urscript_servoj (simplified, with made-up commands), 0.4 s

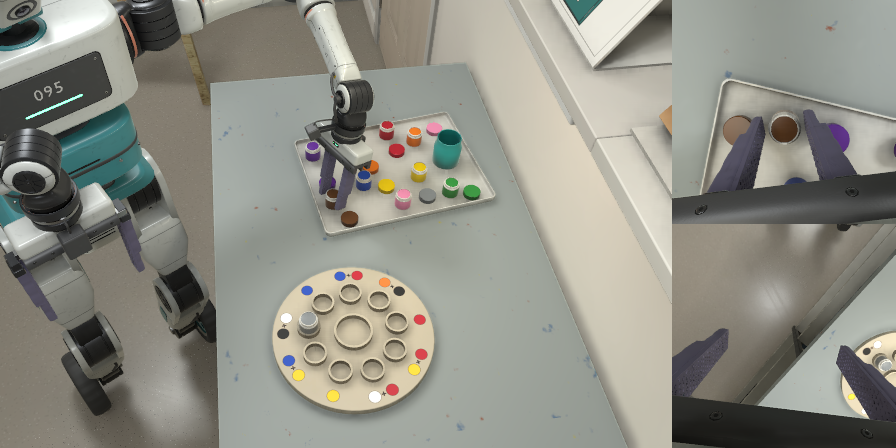R joints 115 25 -94 87 -68 98 -117, 466 -100 313, 0 0 -100, 0 100 0, 128. L joints 99 89 -120 104 -83 66 -79, 351 438 35, 0 -21 -98, -100 1 0, 46. Torso joints 379. Camera 1108 -157 1123, -49 39 -78, 62 79 1
right: servoj([2.0057, 0.4372, -1.6426, 1.5160, -1.1825, 1.7039, -2.0501])
right: rq_move(0)
left: servoj([1.7193, 1.5452, -2.0964, 1.8132, -1.4421, 1.1529, -1.3778])
left: rq_move(162)
set_torso([0.379])

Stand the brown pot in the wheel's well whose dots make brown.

left: servoj([1.7193, 1.5458, -2.0961, 1.8138, -1.4416, 1.1521, -1.3769])
left: rq_move(198)
